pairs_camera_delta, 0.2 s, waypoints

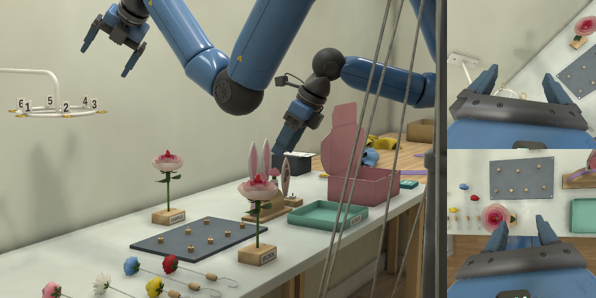R 142 -3 1604, -43 84 34, 42 -15 89, 59. L -266 -206 1542, -51 64 58, 84 51 18, 94. Base. Camera 1296, 0 -99 -16

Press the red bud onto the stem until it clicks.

R: position x=+9 y=-6 z=+14 rotation rx=+0.0 ry=+3.5 rz=+0.6 grip=+11 | L: position x=-1 y=+0 z=+0 | base forward=+0 left=+0 turn_left=+0.0
